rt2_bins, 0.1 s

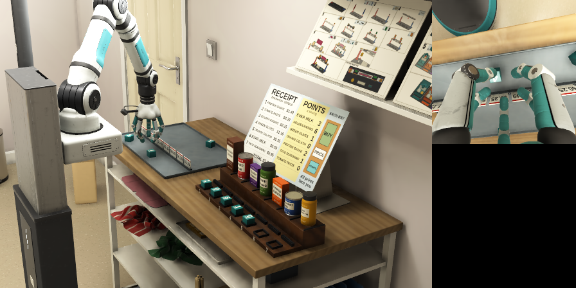R 430 296 83, -2 2 -100, 89 45 -1, 53, tips 0 -34 147, 33 -11 146, 20 28 146, -20 28 146, -33 -11 147. Base. Camera -550 -1974 1003, 46 81 -36, 87 -50 0

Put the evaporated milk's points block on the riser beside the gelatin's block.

0 127 151 127 128 128 132 169 128 128 128 128 128 128 128 128 128 128 128 128 128 128 128 128 128 128
